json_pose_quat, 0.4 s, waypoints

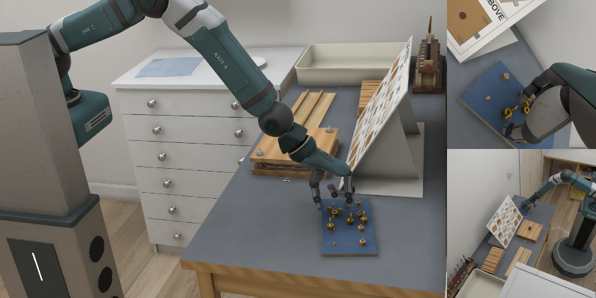R 81 -654 39, -13 -2 -99, 20 -98 0, 25, tips 15 19 124, 15 75 125, 6 43 74. Base. Camera -950 -848 711, 83 35 -44, 33 -93 -12
{"arm": {"position": [0.081, -0.654, 0.039], "rotation": [0.005, 0.993, 0.100, -0.068], "gripper": 0.025, "thumb": [0.015, 0.019, 0.124], "index": [0.015, 0.075, 0.125], "middle": [0.006, 0.043, 0.074]}, "base": [0.000, 0.000, 0.000]}

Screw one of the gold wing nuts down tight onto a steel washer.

{"arm": {"position": [0.083, -0.655, 0.024], "rotation": [0.007, 0.992, 0.103, -0.068], "thumb": [0.015, 0.019, 0.125]}}
